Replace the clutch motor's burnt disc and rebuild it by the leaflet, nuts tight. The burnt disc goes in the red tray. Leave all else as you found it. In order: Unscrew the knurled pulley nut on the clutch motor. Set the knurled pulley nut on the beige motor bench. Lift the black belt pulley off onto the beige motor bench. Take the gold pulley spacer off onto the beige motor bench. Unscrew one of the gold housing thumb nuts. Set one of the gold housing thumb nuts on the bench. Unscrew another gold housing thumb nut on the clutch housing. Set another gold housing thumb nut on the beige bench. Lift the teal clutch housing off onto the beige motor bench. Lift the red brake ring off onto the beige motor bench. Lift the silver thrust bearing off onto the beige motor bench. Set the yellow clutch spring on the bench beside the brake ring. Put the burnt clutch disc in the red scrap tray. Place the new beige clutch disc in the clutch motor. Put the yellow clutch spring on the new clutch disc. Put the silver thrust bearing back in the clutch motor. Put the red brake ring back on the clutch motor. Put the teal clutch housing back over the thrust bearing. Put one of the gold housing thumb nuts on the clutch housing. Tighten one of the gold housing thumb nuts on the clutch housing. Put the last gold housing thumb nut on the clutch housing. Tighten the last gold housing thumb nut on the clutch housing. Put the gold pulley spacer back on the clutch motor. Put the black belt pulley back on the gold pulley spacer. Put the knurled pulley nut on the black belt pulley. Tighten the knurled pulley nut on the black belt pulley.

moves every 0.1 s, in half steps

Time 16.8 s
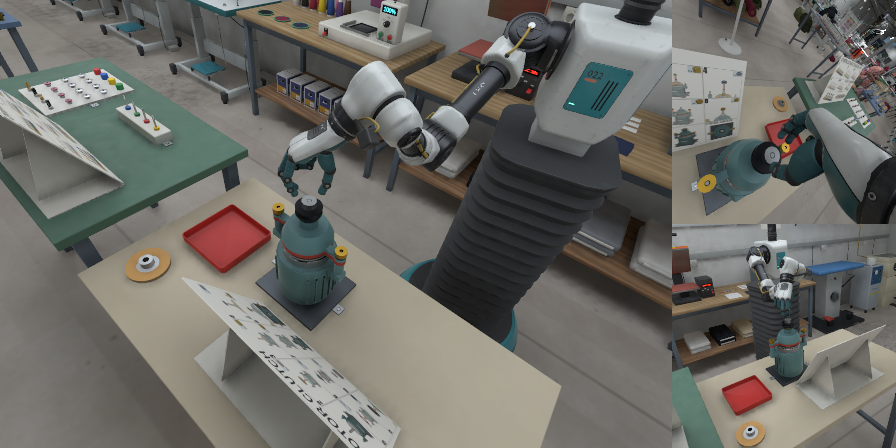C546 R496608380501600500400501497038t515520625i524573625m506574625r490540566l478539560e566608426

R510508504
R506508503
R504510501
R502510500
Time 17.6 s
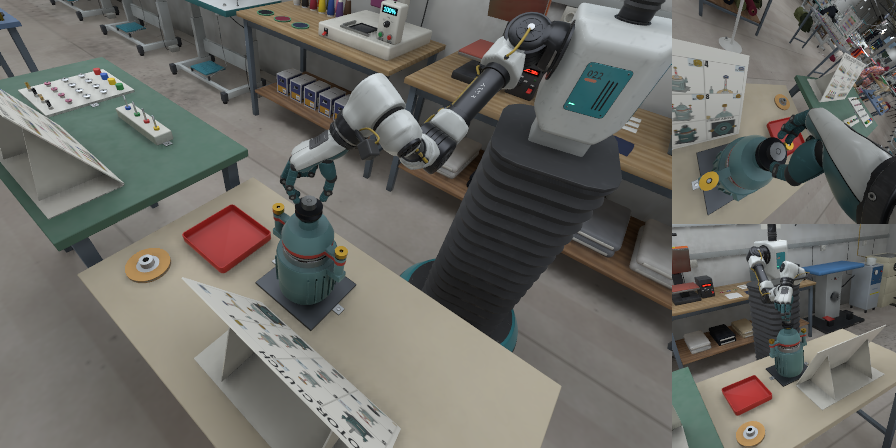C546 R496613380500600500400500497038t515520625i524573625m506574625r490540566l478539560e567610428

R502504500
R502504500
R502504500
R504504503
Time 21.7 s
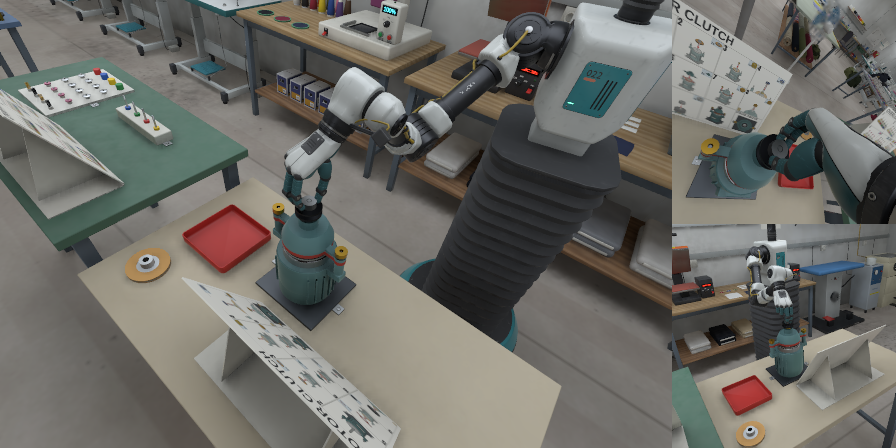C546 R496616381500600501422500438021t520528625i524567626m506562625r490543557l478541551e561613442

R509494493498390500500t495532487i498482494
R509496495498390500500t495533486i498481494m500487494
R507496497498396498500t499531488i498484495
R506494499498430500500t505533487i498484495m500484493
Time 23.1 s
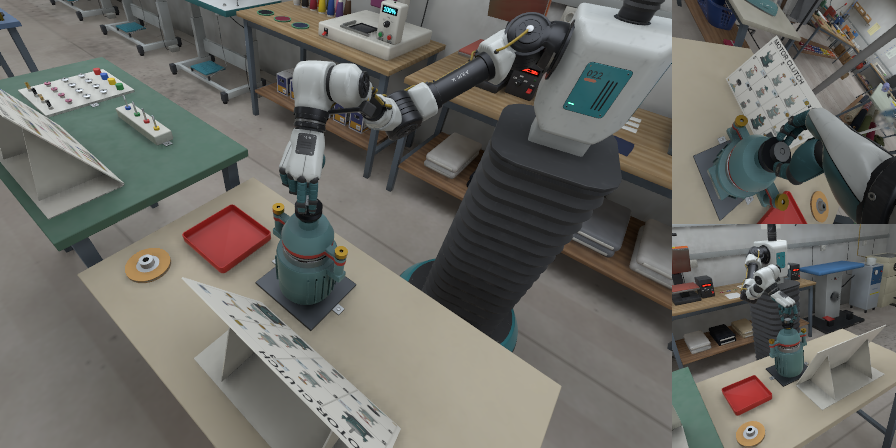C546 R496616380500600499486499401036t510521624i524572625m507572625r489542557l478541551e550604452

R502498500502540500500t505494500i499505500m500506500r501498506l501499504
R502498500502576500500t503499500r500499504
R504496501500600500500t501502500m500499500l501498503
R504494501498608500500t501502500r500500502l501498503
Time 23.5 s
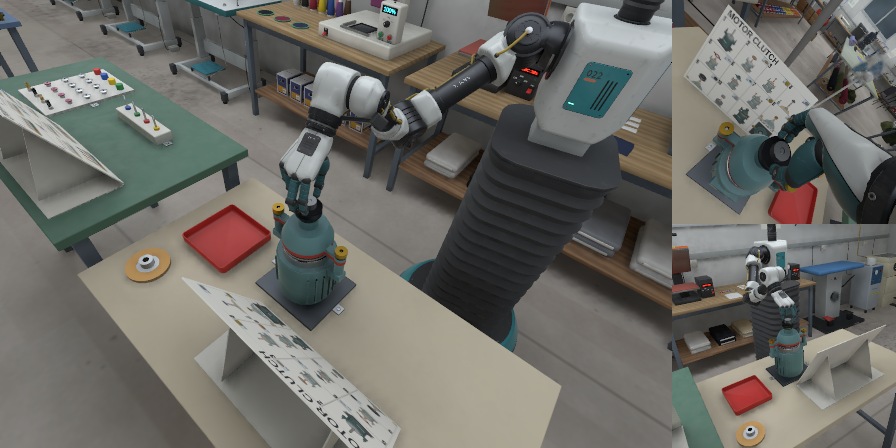C546 R496616380500600500442500418042t514518624i523574625m507575625r490540562l479539556e554609451

R504494501500610500500r500500502
R502496500500608500500r500500502
R502496500502608500500r500500502l500501501
R504496501502602502500r500500502
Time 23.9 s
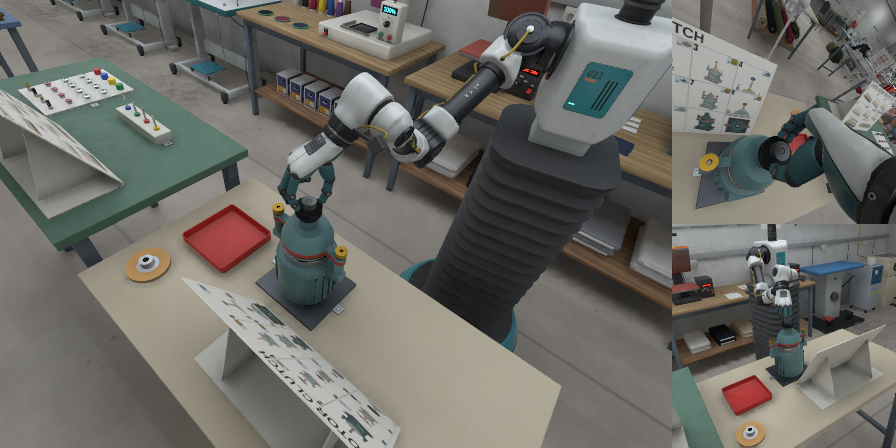C546 R496616380501600499403501474041t515519624i523574625m506575625r490540564l479538558e564613437

R506496501502572502500r500500502l500501501
R506496501
Rl500500501
hold
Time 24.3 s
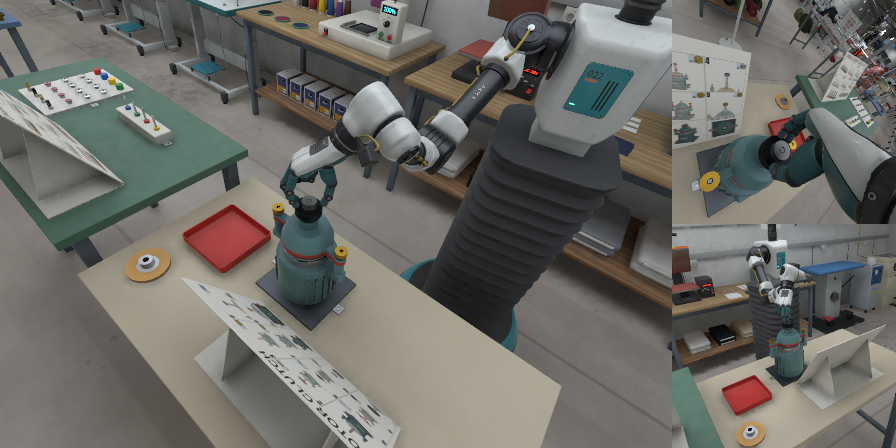C546 R496616380500600500400500497041t515519624i523574625m506575625r490540566l479539559e568612429

hold
Rt500512500i500488500m500488500
hold
Rt500512500i500488500m500488500
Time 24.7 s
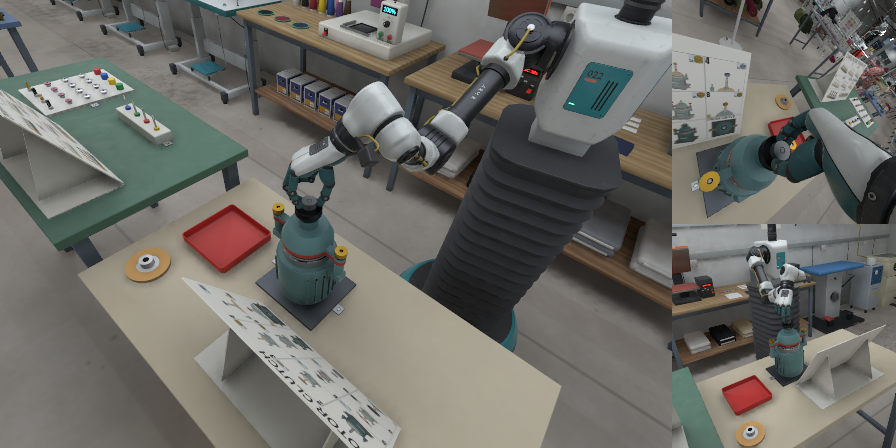C546 R496616380500600500400500497026t515526625i524567626m507567626r490540566l479539560e568612429

Rt500500499i500498499m500499499
Rt501512496i499493497m499494497r500500499l500500499
Rt503525491i498487495m499488494r500500497l501500497
Rt504533487i497482494m499484493
Rr500500497l501501497
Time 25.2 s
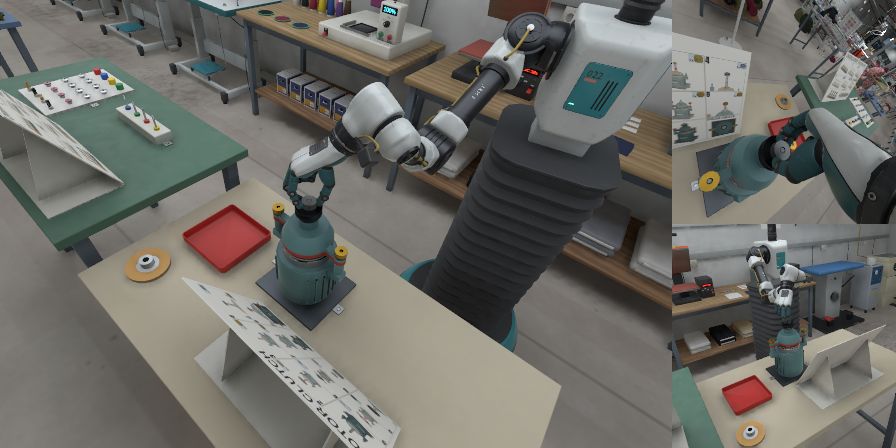C546 R496616380500600500400500497023t515528624i524566625m506566625r490540563l479539557e568612429

Rr500500497l501501497
Ri498482494
Rr500500497l500500498
hold
Rr500501497l500500498
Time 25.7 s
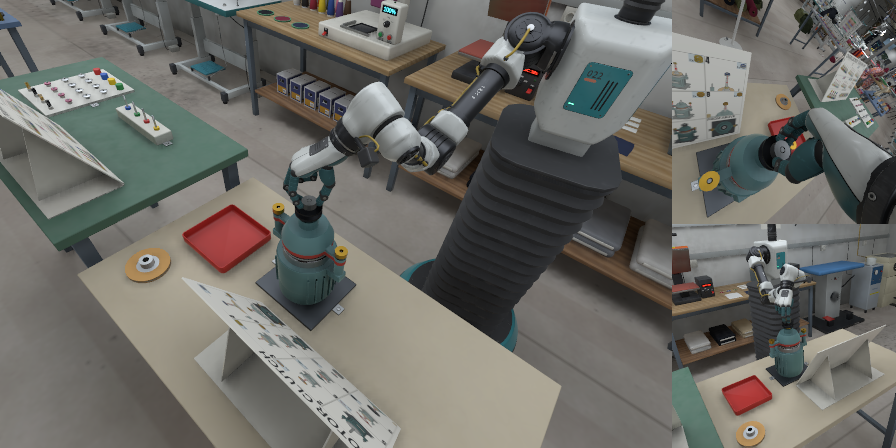C546 R496616380500600500400500497022t515529624i524566625m506566625r490540560l479540554e568612429

R504494501500494500500
R504494501500462500500
R502496500500424500500r499501498l500501499
R502494500500398500500
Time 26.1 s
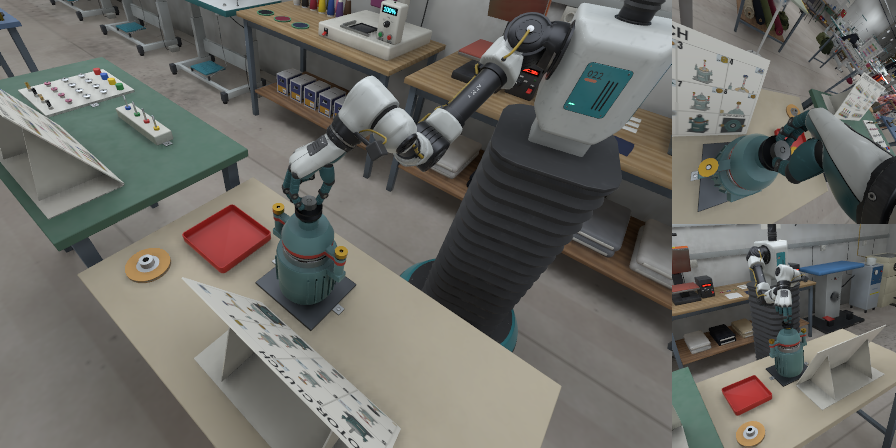C546 R496616380500600500403500475022t515528624i524566625m506565625r490541557l479540552e566613434

R504494501500392500500
R504496499500392500500
R504496499500392500500i497482494r500502499l500501499
R504496499498392500500
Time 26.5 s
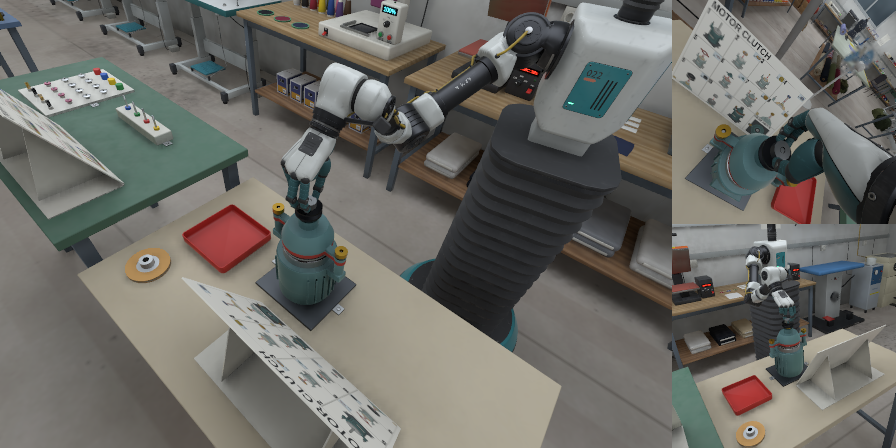C546 R496616380500600501449501414022t515528624i524566625m506565625r490543556l478541551e556610449

R504496499498398500500
R504494499498432500500
R504494499498468500500
hold
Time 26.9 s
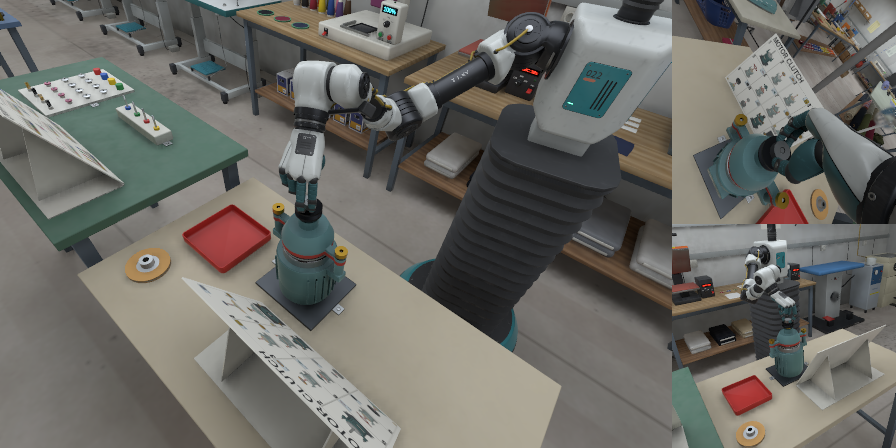C546 R496616380500600500486500401022t515528624i523565625m506565625r490543556l478542551e550604452

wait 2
Rt502517495i499491497m500493497
R504494499t500499500i500499500m500499500
Rt500498500i500502500m500502500
R502496498t500497500i500504500m500504500
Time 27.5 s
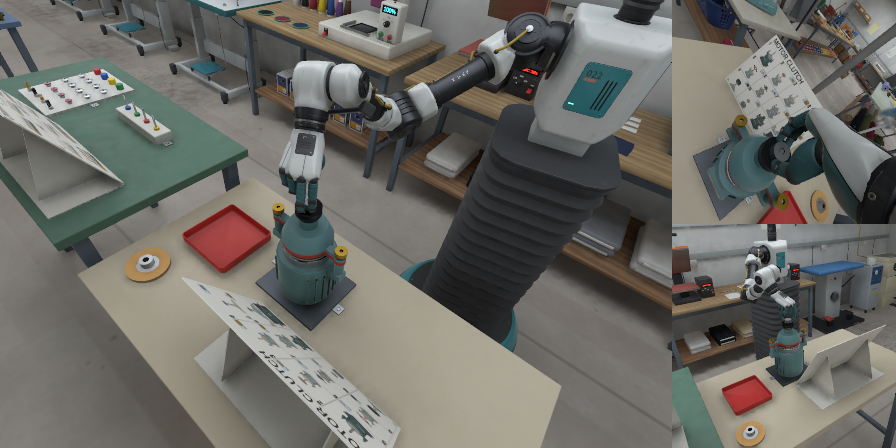C546 R496616380500600500486500401027t515524624i524567625m505566625r490543556l478542551e550604452

R502496500t500491500i500511500m500511500r500499502l500499501
R502496502500508500500t501478499i500521500m500522500r500496504l501498505
R502496502502542500500r500499505l500499504
R502498500500576500500t500488500m501511500r500499503l501498504
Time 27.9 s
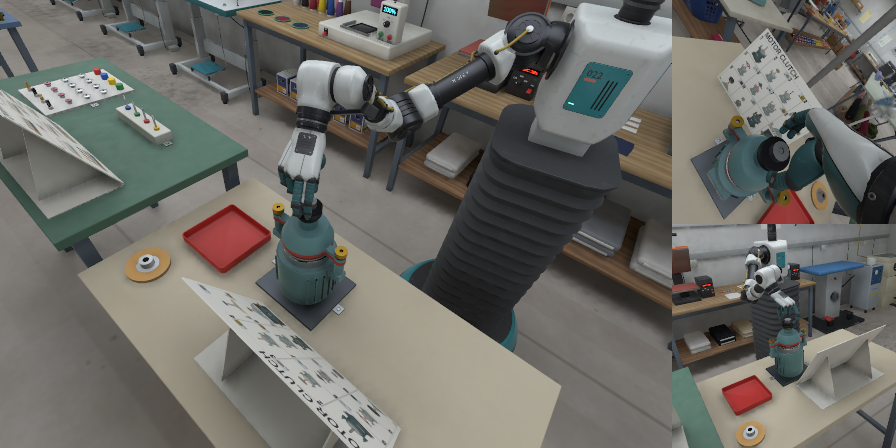C546 R496616380500600500471500404067t515505624i524587626m506587625r490541560l478540555e551604452

R501498494500568500500t500498500r500501504l501499504
R496496487l501499504
R493496483r500501503
R493498481r500500502
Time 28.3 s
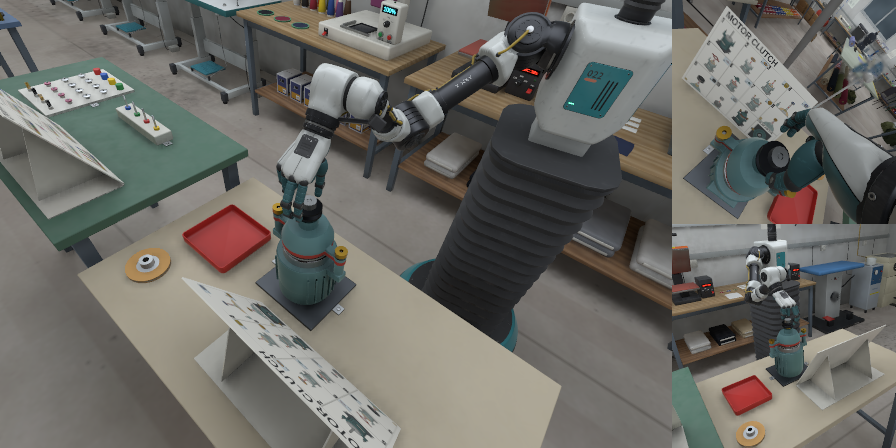C546 R495616378500600500450500413068t515505624i524588625m506588625r490542564l479539559e554608448

Rl500500501
Rr500499501
Rr500499501
hold
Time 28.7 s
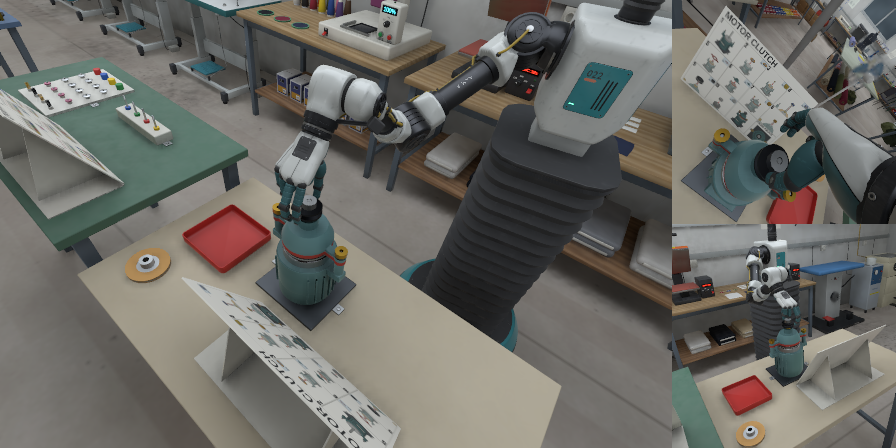C546 R494616376500600500450500413068t515505624i524588625m506588625r490541565l479539560e555608446

R502496500
hold
hold
R485496494
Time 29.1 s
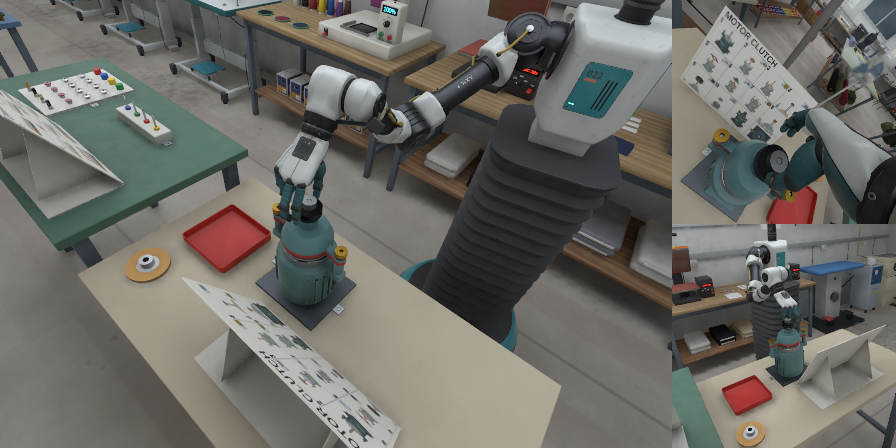C546 R494616376500600500450500413068t515505624i524588625m506588625r490540566l479539560e555608445

R468494487500502500500
R461494478
R468494471t498504501
R484496461t499507501
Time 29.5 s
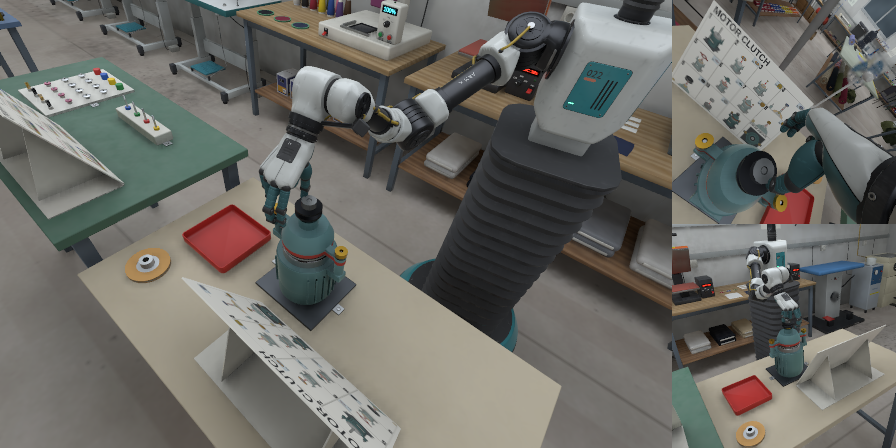C546 R487616373500600500449501414074t512499624i524588625m506588625r490540566l479539560e554603439

R501496458t502508501
R518496462t505509501
R532496475t508508501
R540496492t509504500
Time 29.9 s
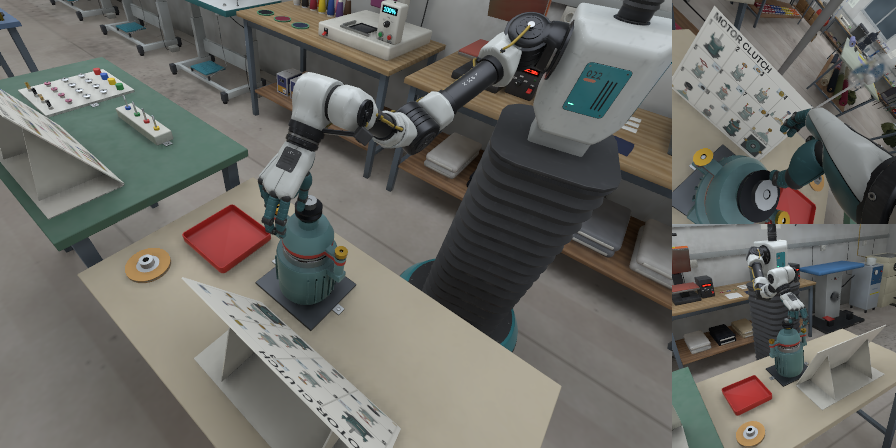C546 R489616367500600500450500414062t512512625i524588625m506588625r490540566l479539560e556601433

R541498508t508499500
R532498525t506495500
R521498534t502494500
R504498539500500500500t499492500
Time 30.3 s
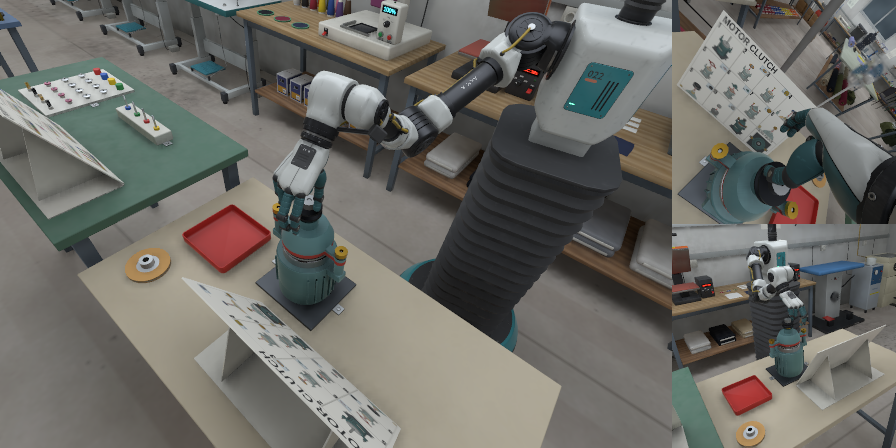C546 R495616370500600500449500414061t522512624i524588625m506588625r490540566l479539560e557606438

R490498537t496491500
R476496527t493492500
R468496511t491495500
R466496495t489500500
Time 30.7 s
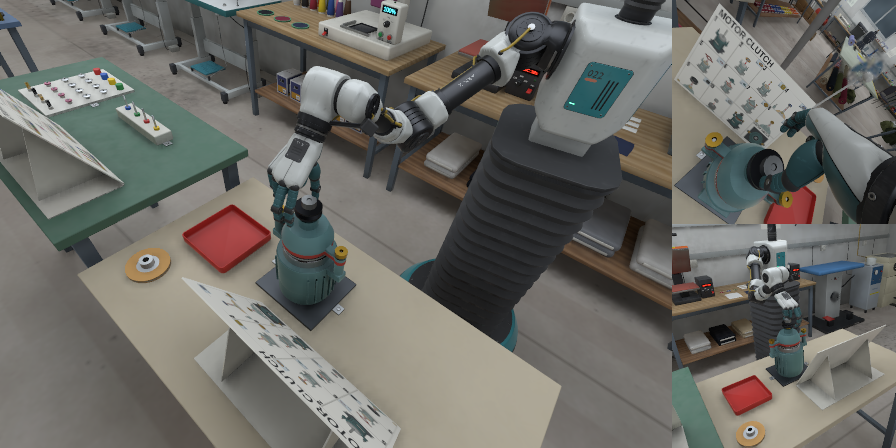C546 R491616375500600500449500414077t520496624i524588625m506588625r490540566l479539560e555605442

R471496479t490506500
R483494465t493509500
R498494459t498511500
R516494462t502510501
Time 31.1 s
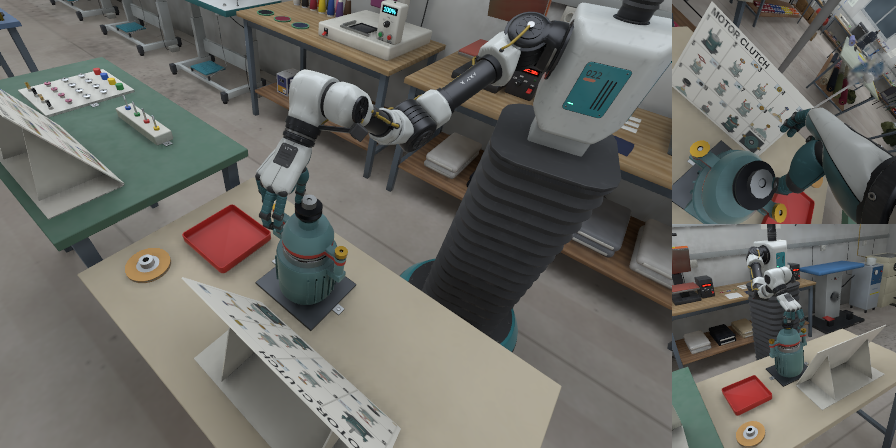C546 R487616370500600500450500414072t507501623i524588625m506588625r490540566l479539560e555601436

R528494474t506508501
R538494490t508505501
R539496508t510500501
R535498524t510496501
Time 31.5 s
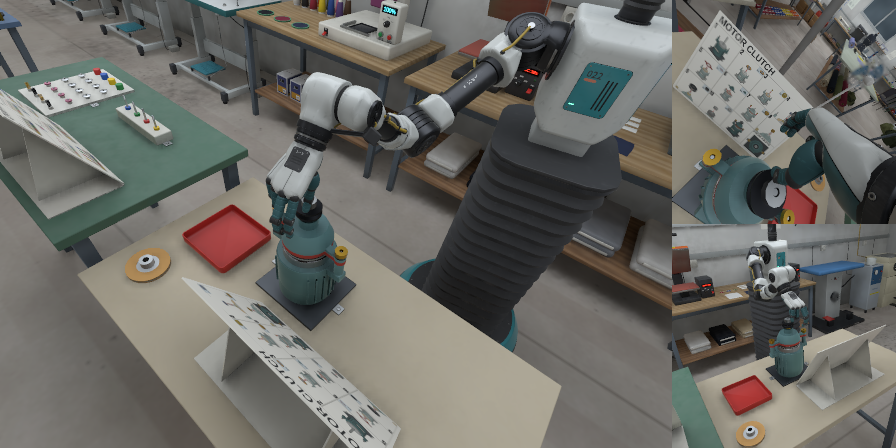C546 R493616367500600500450500413057t513516624i524588625m506588625r490540566l479539560e557603434

R523500536t508491501
R506500541t504488500
R490500539t499487500
R476498527t495489499
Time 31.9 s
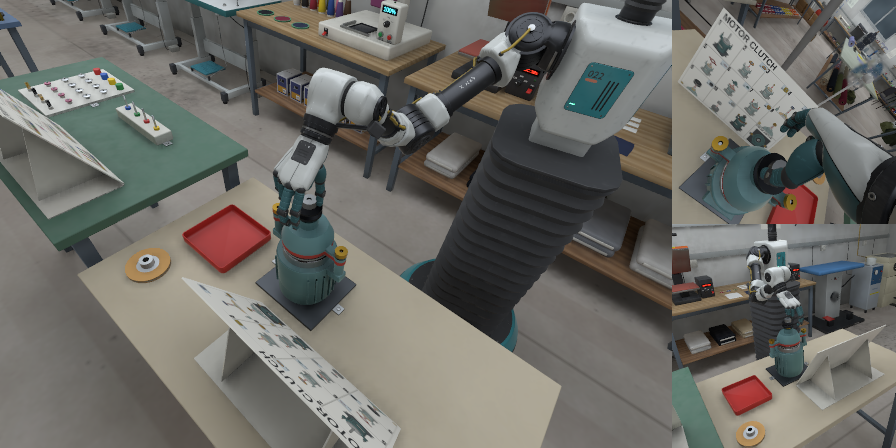C546 R494616374500600500449500414069t525505624i524588625m506588625r490540566l479539560e556607441

R468496511t491492499
R467496493t489498499
R471496477t489503500
R483494465t490507500
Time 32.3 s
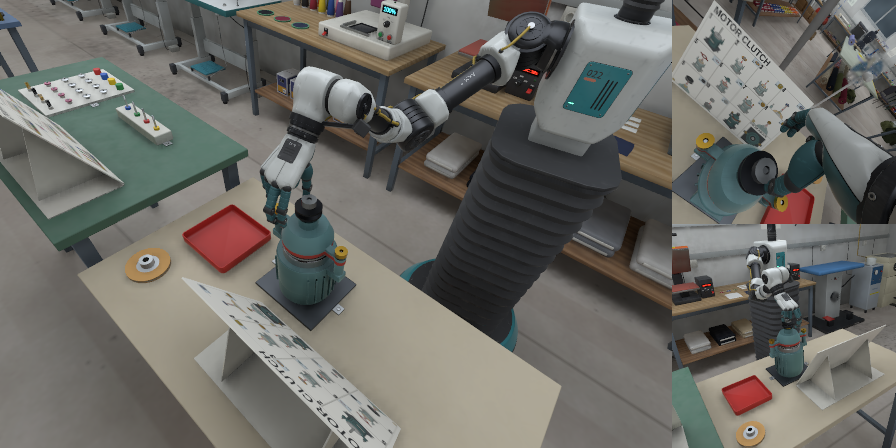C546 R487616373500600500449500414076t512497623i524588625m506588625r490540566l479539560e554603440

R496494459t496509500
R516494462t501508501
R529494472t506507501
R540496490t508505501
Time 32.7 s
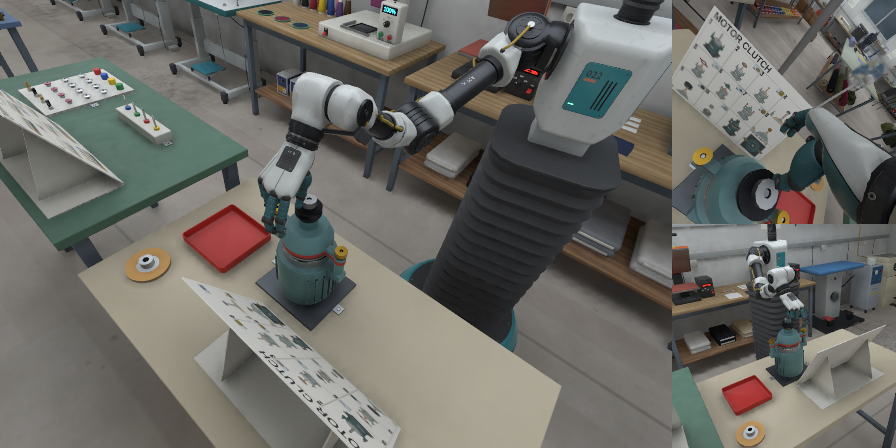C546 R489616367500600500450500413064t506510623i524588625m506588625r490540566l479539560e556601433

R543496507t511501501
R547498525t511496501
R542496541t510490501
R520496554t505488500
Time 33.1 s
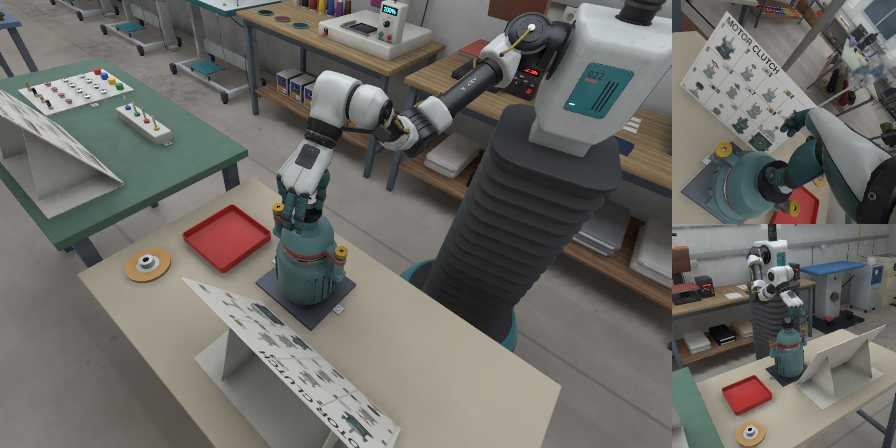C546 R497616371500600500450500414064t519509625i524588625m506588625r490540566l479539560e557607438

R494492554t500492500
R484494536t496498500
hold
R502496500
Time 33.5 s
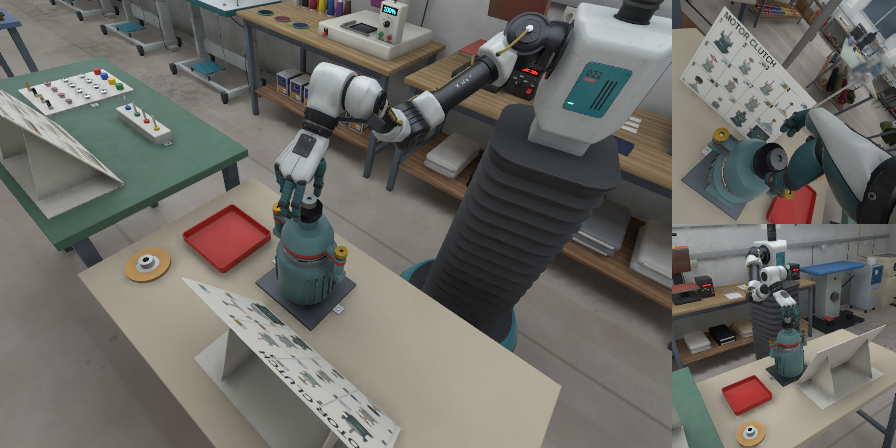C546 R494615377500600500449500414068t516505625i524588625m506588625r490540566l479539560e555607446

hold
hold
R505496509
R508496513t499506500i500494500m500494500
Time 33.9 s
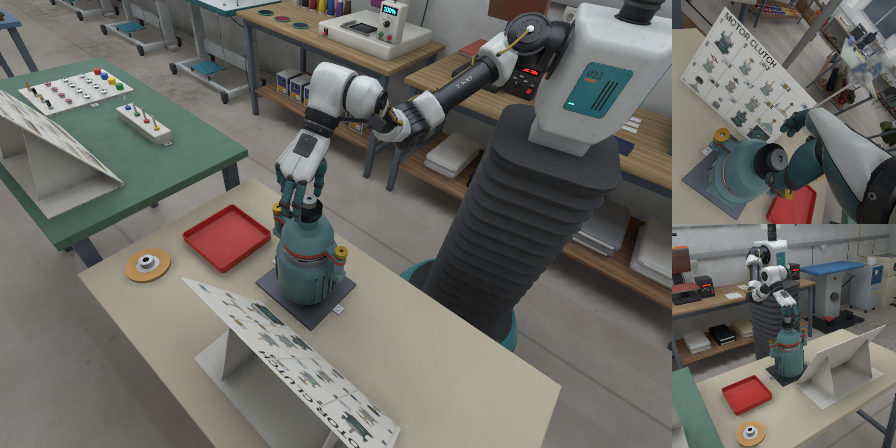C546 R495615378500600500449500414068t515505625i524588625m506588625r490540566l479539560e555607446

R511496518t499512500i500488500m500488500
R514496516500506500500i500488500m500488500
R508494511500538500500t500510500i500495500m500495500
R505496505500572500500t500503500i500495500m500495500
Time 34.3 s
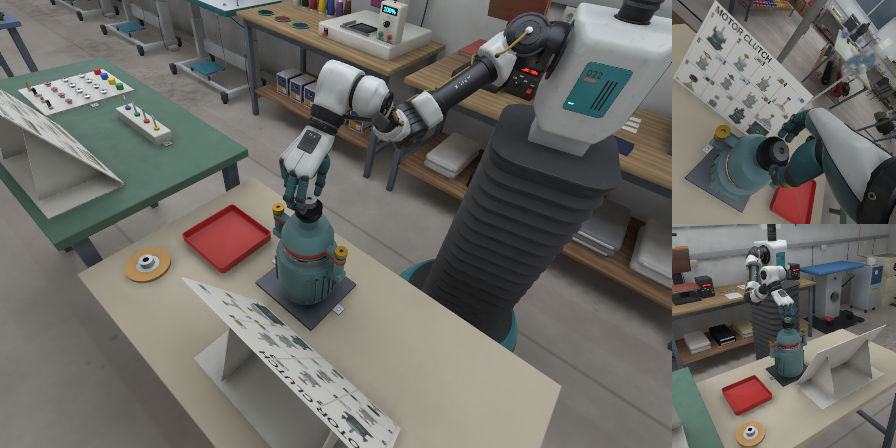C546 R496615380500600500443500418045t515517625i524576625m506576625r490540566l479539560e555609450

R504496499500598500500t500503500i500497500m500497500
R504496499500604500500t500501500i500499500m500498500
R504496499500606500500t501510498i500495499m500495498r500500499l500501499
R504496501502600500500t501504499i500497499m500497499r500500501l501500500
